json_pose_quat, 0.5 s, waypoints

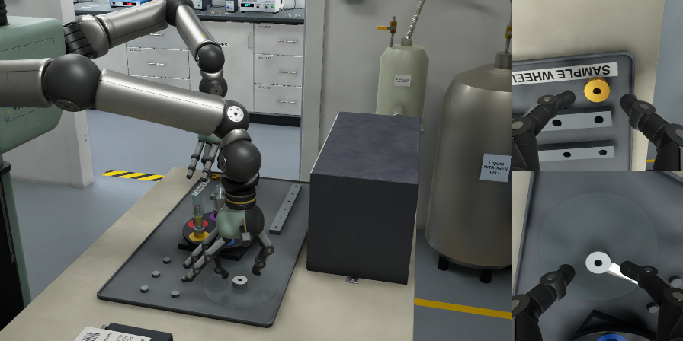R 699 -153 46, -1 0 -100, -86 -51 1, 46, tips 0 -33 144, 23 102 129, 0 31 146, -23 103 129. L 448 334 42, 0 0 -100, 12 99 0, 46, tips 0 33 144, 23 -102 129, 0 -31 146, -23 -102 129. Base. Camera 1036 -1081 670, -29 88 -38, 95 31 0
{"right": {"position": [0.699, -0.153, 0.046], "rotation": [0.001, 0.868, -0.496, -0.004], "gripper": 0.046, "thumb": [0.000, -0.033, 0.144], "index": [0.023, 0.102, 0.129], "middle": [0.000, 0.031, 0.146], "ring": [-0.023, 0.103, 0.129]}, "left": {"position": [0.448, 0.334, 0.042], "rotation": [0.002, -0.059, -0.998, 0.001], "gripper": 0.046, "thumb": [0.000, 0.033, 0.144], "index": [0.023, -0.102, 0.129], "middle": [0.000, -0.031, 0.146], "ring": [-0.023, -0.102, 0.129]}, "base": [0.000, 0.000, 0.000]}

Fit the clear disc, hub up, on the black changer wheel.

{"right": {"position": [0.698, -0.152, 0.039], "rotation": [0.001, 0.868, -0.496, -0.003], "gripper": 0.043, "thumb": [0.000, -0.030, 0.145], "middle": [0.000, 0.028, 0.146], "ring": [-0.023, 0.102, 0.129]}, "left": {"index": [0.023, -0.102, 0.130], "ring": [-0.023, -0.102, 0.130]}}
